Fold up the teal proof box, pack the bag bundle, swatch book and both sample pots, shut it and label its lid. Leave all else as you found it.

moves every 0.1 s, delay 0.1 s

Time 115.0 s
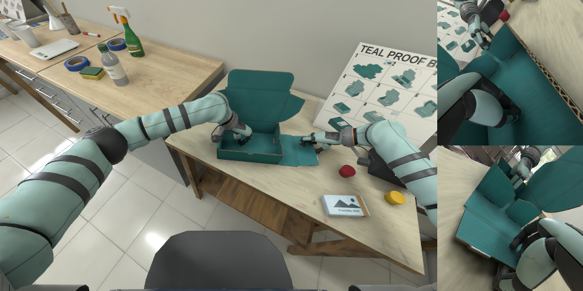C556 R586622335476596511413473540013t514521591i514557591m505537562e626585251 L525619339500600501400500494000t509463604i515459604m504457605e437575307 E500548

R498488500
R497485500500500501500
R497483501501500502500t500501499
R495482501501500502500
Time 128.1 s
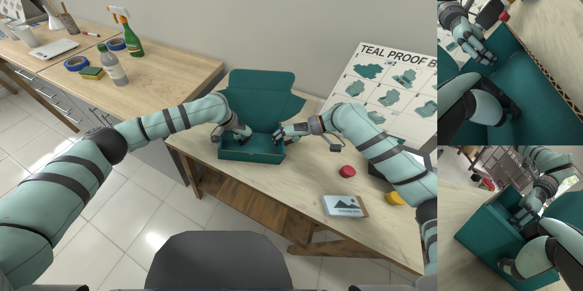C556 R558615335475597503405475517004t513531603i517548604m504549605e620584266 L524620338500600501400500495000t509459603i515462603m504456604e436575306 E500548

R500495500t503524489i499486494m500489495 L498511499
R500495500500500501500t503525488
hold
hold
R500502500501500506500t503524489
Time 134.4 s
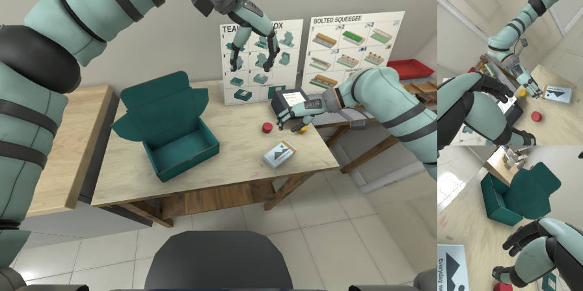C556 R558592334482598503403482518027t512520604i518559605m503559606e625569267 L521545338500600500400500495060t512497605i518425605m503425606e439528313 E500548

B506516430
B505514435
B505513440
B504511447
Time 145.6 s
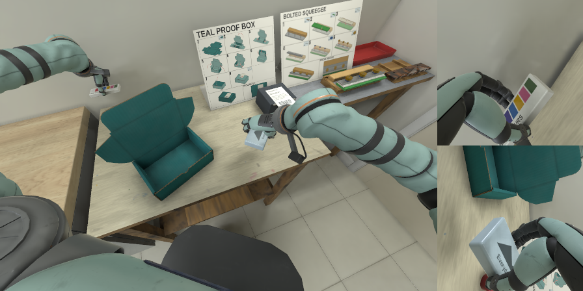C556 R529592328516591537408501539053t513506604i518571605m503571605e607571274 L387592390480598495523500403035t513486605i518438605m503438606e388533297 E515548

R469498495500481501500
R469498495501481500500
R469498496501482500500
R469499496500482501500
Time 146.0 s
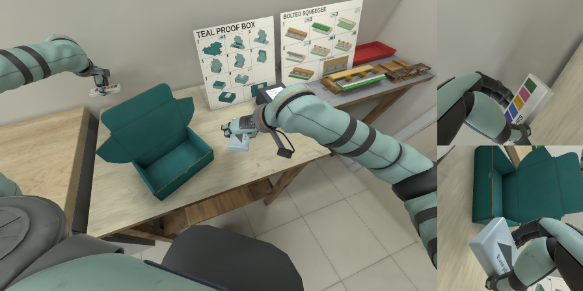C556 R512592327504591541400501508053t513506604i518571605m503571605e596572281 L387592390480598495523500403035t513486605i518438605m503438606e388533297 E515548

R469499495500482501500
R469498495500482500500
R469498496500482500500e471501511
R468498496500482501500
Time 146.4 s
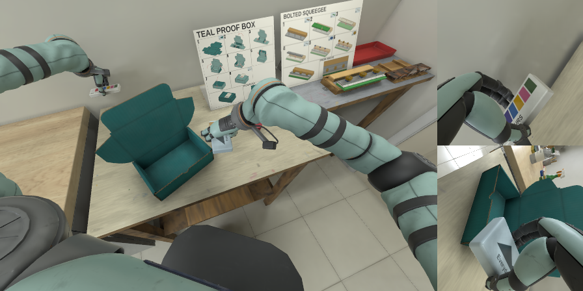C556 R498592326492591540402501480053t513506604i518571605m503571605e585572287 L387592390480598495523500403035t513486605i518438605m503438606e388533297 E515548

R468498495500482501500
R469498496501482500500
R469499496501482500500
R469499496500482501500
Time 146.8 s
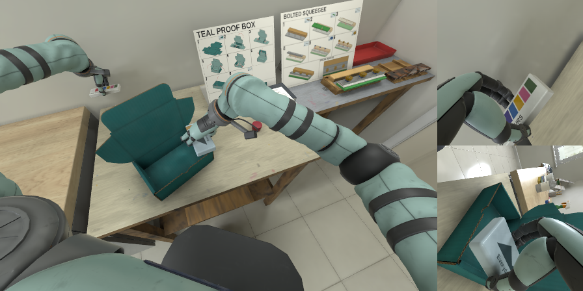C556 R483592325481591536411500453053t513506604i518571605m503571605e571571291 L387592390480598495523500403035t513486605i518438605m503438606e388533297 E515548

R470503497500483501500
R474518501501487500500
R480531504501492500500t500517499
R489532503
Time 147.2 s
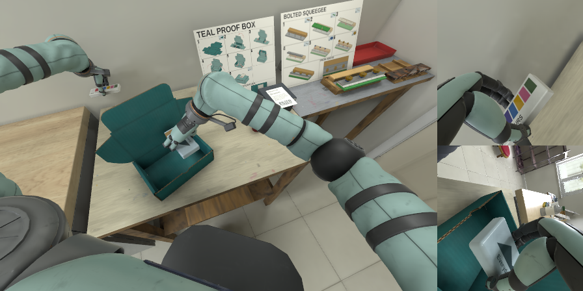C556 R471596325474592531424500436053t513506604i518571605m503571605e559570291 L387592390480598495523500403035t513486605i518438605m503438606e388533297 E515548

R498527500e494511495
R502524499e500507497
R502523499e499507497
R501520499500500500500e499504498
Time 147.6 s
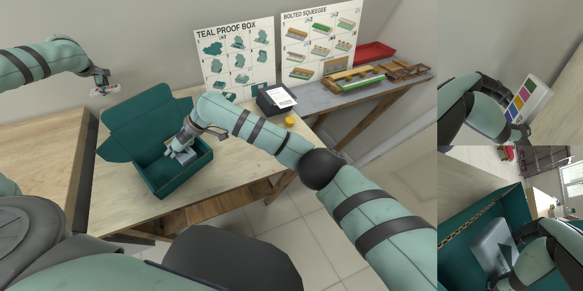C556 R468609326473591530425500433053t513506604i518571605m503571605e555575289 L387592390480598495523500403035t513486605i518438605m503438606e388533297 E515548

R501515499e499500500
R501511499e499501500
R501508498t500513500i499492500m500495500e498503498 Le502498503
R501505498t500504500i500497500m500498500
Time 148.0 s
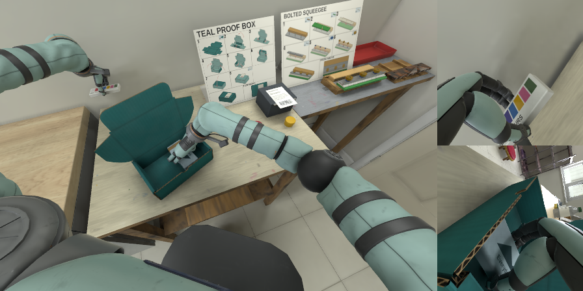C556 R468618326473591530426500433053t513506604i518571605m503571605e555577288 L387592389480598495523500403035t513486605i518438605m503438606e388532297 E515548

Rt500499500i500501500m500501500
Rt500499500i500501500m500501500
Rt500499500i500502500m500502500
Rt500498500i500503500m500503500
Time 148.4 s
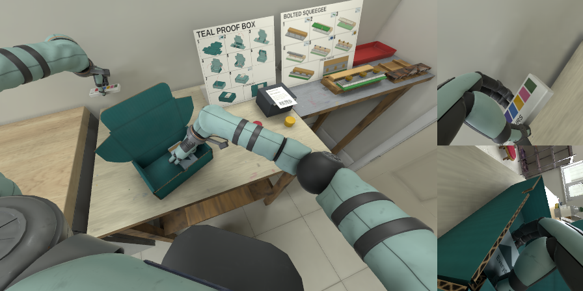C556 R468619326473591530425500433057t513503604i518572605m503573605e555577288 L387592390480598495523500403035t513486605i518438605m503438606e388532297 E515548

Rt500495500i501508500m500506500
Rt500494500i500510500m500506500
Rt500497500i500510500m500505500
hold
R501498499i500499500
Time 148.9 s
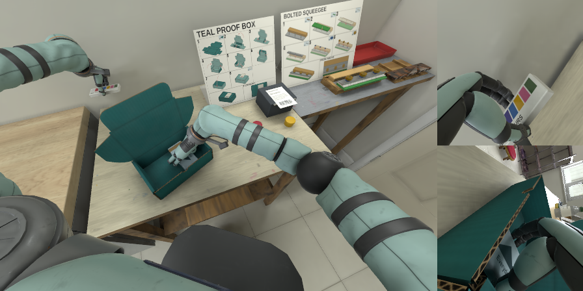C556 R468619326473591530426500433071t512498604i518583605m503579605e555577288 L387592390480598495523500403035t513486605i518438605m503438606e388532297 E515548

hold
Ri500497500
hold
Ri500499500
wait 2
R501498498 L502497498
L502497497
R502498498
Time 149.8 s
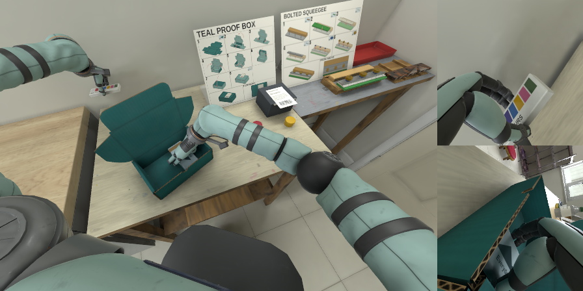C556 R468619326473591530426500433069t512498604i518580605m503580605e555577288 L387592389480598495523500403035t513486605i518438605m503438606e388532297 E515548

hold
hold
hold
R500476499
R501454498t500503500i500497500m500497500
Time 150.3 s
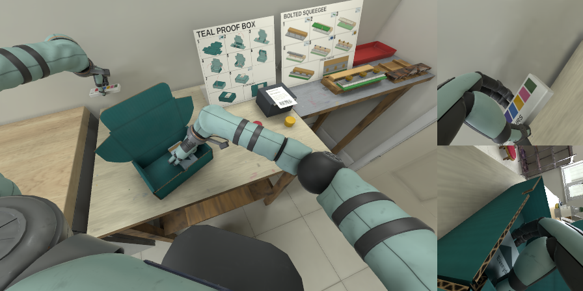C556 R469618325473591530425500433069t512498604i518580605m503580605e556575289 L387592389480598495523500403035t513486605i518438605m503438606e388532297 E515548

R503447496i500498500m500499500
R508450495500501500500t500509501i500494501m500497500
R519461501499506500500t500501500i500499500m500499500
R532473510497511500500t500506500i500495500m500497500
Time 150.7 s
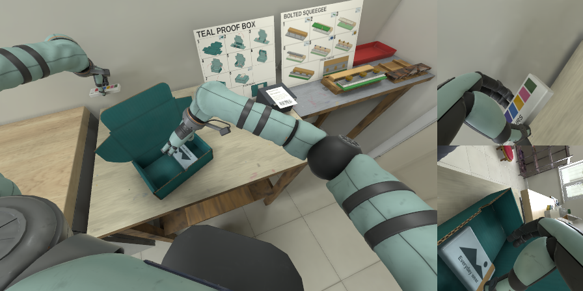C556 R471596325474591531424500435061t513503605i518576606m503578605e563565293 L387592389480598495523500403035t513486605i518438605m503438606e388532297 E515548

R539486516496515499500t500498499i500501499m500499500
R541495520496517499500i500501500
R542498521496517499500t500497500
R542498521496517499500
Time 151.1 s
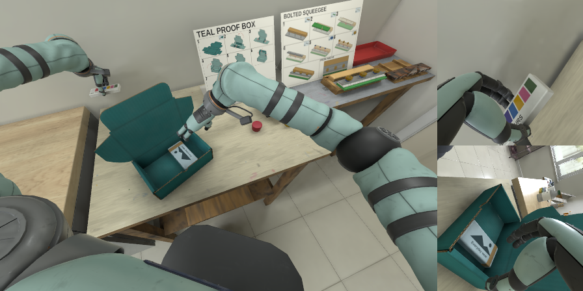C556 R488591333482593531411498454061t513503604i518576605m503576605e577563292 L387592389480598495523500403035t513486605i518438605m503438606e388532297 E515548

R541498521496517499500
R542499521496518499500
R542499521496518499500
R542498522497517499500
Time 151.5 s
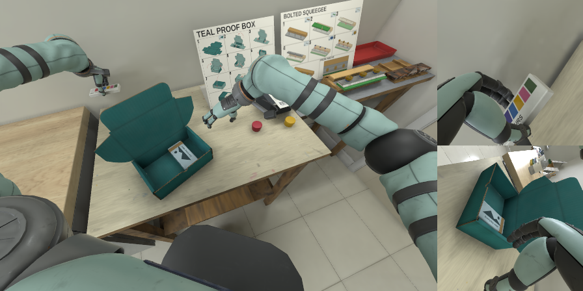C556 R507591342491595529402497480062t512502605i518576606m503576605e588561289 L387592389480598495523500403035t513486605i518438605m503438606e388532297 E515548

R542498522497517498500
R542499521496517498500e515490496
R541501521496517499500
R539505520497517499500
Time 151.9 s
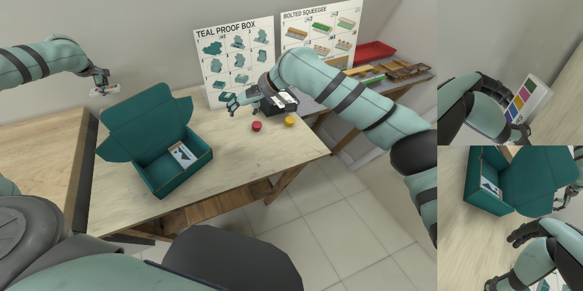C556 R526592352500597524400498507062t512502605i518576606m503576605e595558287 L387591389480598495523500403035t513486605i518438605m503438606e388532297 E515548

R530520514498512499500
R518533508499507499500
R508524503
hold
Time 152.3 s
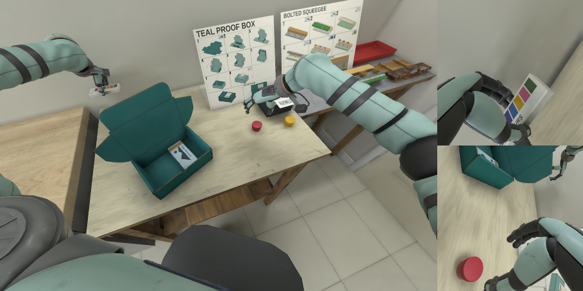C556 R537602358505598520403500522062t512502605i518576606m503576605e596563285 L387591389480598495523500403035t513486605i518438605m503438606e388532296 E515548

R500499498
hold
R500502498 Lm500508497
R500520499
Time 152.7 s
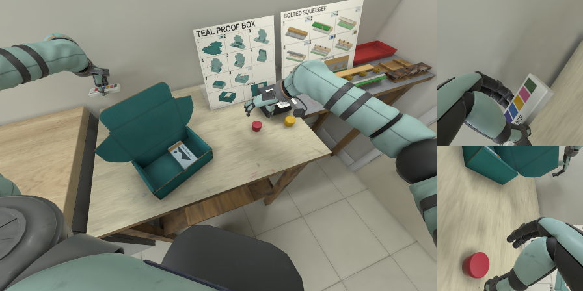C556 R537603358505598520403500522062t512502605i518576606m503576605e596563285 L387591389480598495523500403035t513486605i518438605m503438606e388532296 E515548

R501537499
R501535498
R500524498
R501511498
